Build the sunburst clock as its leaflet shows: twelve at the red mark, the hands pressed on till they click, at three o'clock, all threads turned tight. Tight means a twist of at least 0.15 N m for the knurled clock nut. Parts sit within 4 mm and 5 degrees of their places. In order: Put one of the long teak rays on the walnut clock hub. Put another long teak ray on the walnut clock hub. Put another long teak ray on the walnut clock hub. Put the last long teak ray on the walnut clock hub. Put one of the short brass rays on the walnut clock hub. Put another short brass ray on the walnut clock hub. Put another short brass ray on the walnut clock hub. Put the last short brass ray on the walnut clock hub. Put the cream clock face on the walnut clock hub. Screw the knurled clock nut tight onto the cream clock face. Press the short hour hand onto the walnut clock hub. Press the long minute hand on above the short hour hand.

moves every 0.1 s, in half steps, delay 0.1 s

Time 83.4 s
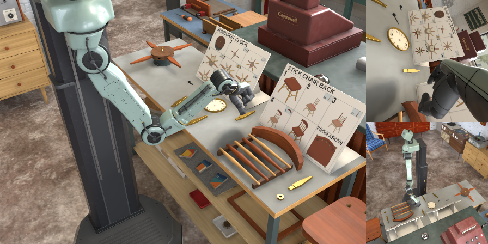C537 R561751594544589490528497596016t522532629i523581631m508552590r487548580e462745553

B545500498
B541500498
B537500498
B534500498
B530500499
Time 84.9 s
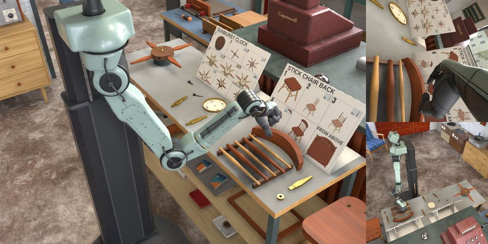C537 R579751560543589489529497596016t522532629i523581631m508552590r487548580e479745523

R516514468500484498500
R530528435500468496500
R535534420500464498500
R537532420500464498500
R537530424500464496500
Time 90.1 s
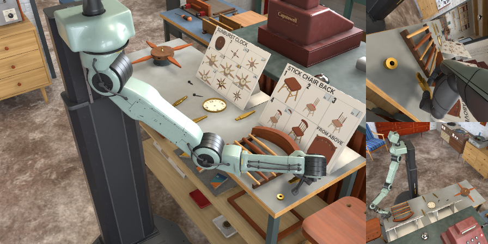C537 R600772516545586524456498590007t522538628i524573630m508554576r487551568e508723497

R477470522500528500500t501507498i501494497
R475468525502530500500t501509497i501492496
R473472525502534498500t501510496i502491496
R473478527502536498500t501511495i502490495
R473486529502536500500
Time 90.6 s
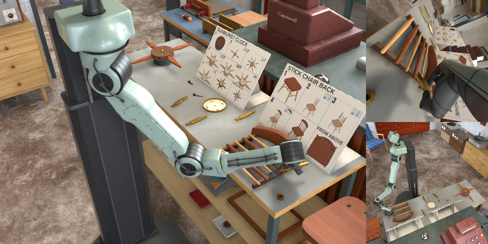C537 R594765521550586511482498598006t522538628i524572630m508554575r487552568e496734502

R473492529502536500500t501512496i502488495r499500499
R473498527500536500500
R474500529500536498500
R474498529500536498500
R473500527500536498500
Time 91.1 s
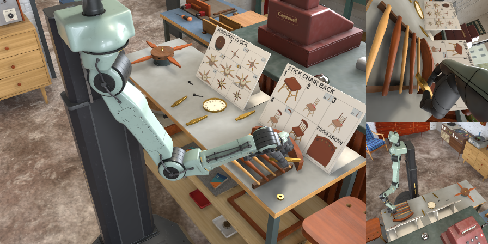C537 R587763528551586494517497599006t522539628i524572630m508554575r486552567e480745510

R473500527502536498500
R474500529502536500500
R474500529500534500500
R475500527498534498500
R479498524500530498500
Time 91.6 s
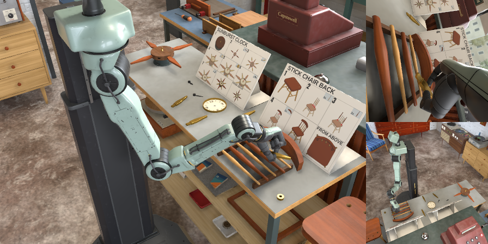C537 R579763535546586477549497587006t522539628i524572630m508554575r486552567e466750516

R484498520500524498500
R488500513500514500500
R495502506500506500500
R500500502t502511495i502489494
Rt502508497i501492496
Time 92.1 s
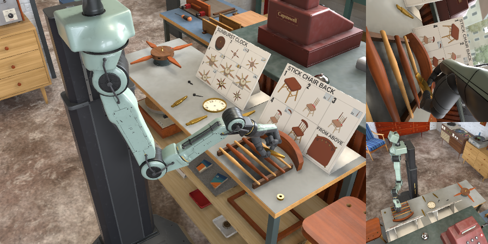C537 R576763538543585470562496578006t522539628i524572630m508554575r486552567e460752519

R500500500500500500500t502505498i501495498
Rt501505498
hold
B499500499
B495500500
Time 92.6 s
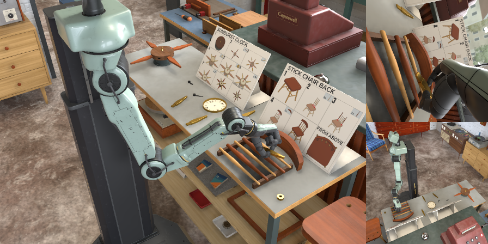C537 R576763538543585470562496578007t523538629i524573631m508554575r486552567e460752519

B490500500
R498498502 B485500500
B480500501
B475500501
B471500501
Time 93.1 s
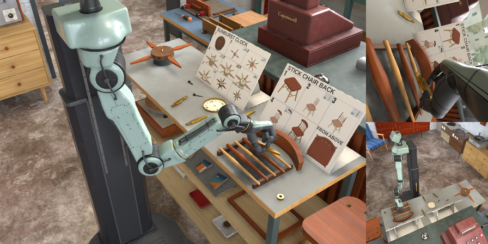C537 R571763547543585470562496578007t523538629i524573631m508554575r486552567e455752527

B467500501
B462500501
B458500501
B455500501
B452500501
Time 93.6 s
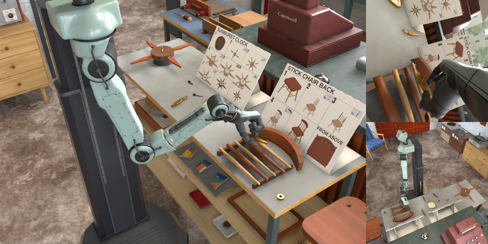C537 R562763563543585470562496578007t523538629i524573631m508554575r486552567e447752541

B448500502
B445500502
B443500501
B441500501
B439500502
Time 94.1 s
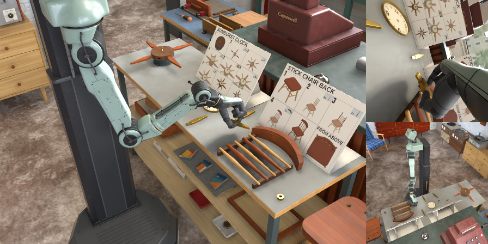C537 R546763593543585471562496579007t523538629i524573631m508554575r486552567e430752572

B437500502
B435500502
B434500502
B434500502
B434500501
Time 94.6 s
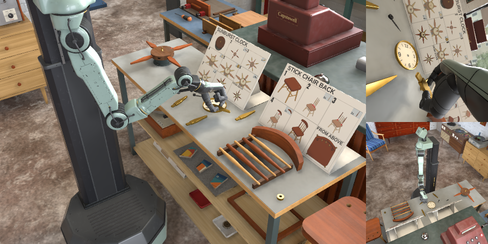C537 R530763622543585471561496579007t523538629i524573631m508554575r486552567e416752597

B434500501
B435500502
B436500502
B437500502
B438500502
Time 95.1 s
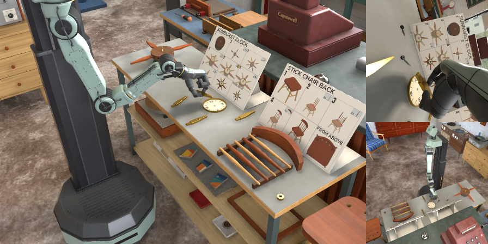C537 R512763654543585471561496579007t523538629i524573631m508554575r486552567e398752629

B440500501
B443500501
B445500501
B448500502
B451500501
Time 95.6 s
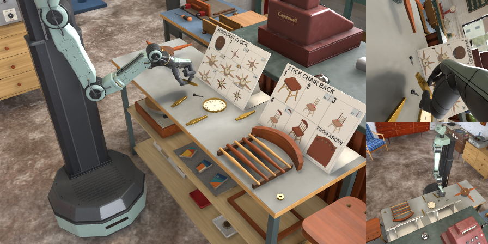C537 R496763682543585471560496580007t523538629i524573631m508554575r486552567e382752657

B455500501
B458500501
B462500501
B467500501
B471500501
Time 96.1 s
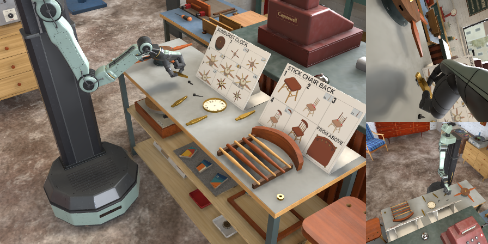C537 R484763703544585471560496580007t523538629i524573631m508554575r486552567e369752678

B475500501
B480500500
B485500500
B489500500
B494500500
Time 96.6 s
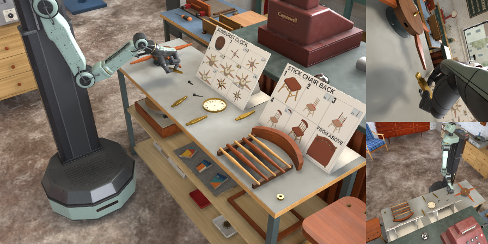C537 R478763713544585471560496580007t523538629i524573631m508554575r486552567e363752689

hold
hold
R489502511500516500500
R475504521500530500500
R471504529500534500500i501494497
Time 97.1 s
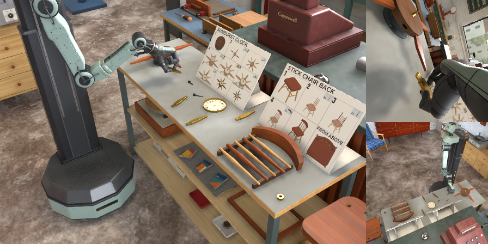C537 R476763715541585468566496575007t523538629i524573631m508554575r486552567e361752691

R471504527500536500500t501507497i501492496
R473502525500536498500t501509497
R475502525500536498500t501510496i501490495
R473504525498536500500t501511496i502489495
R473504525498536500500t501512495i502488494
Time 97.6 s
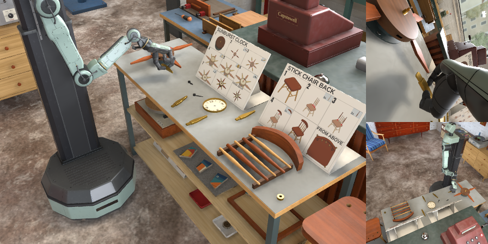C537 R467764722527585455589495545006t523538629i524572630m508554575r486552567e357752696

R475504525500534500500
R475504527500534500500
R473502525500536500500
R473504525500536502500
R475504525500536502500
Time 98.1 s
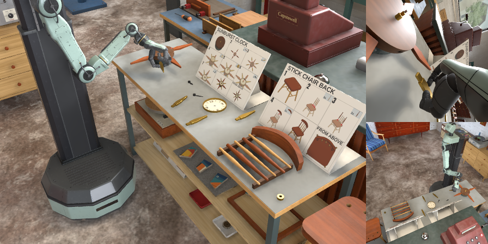C537 R458765729511585449599495513006t523538629i524572630m508554575r486552567e360751703

R475504523498536500500
R473502523498534500500
R475502523500534500500
R479504526500532502500
R485506528500524502500
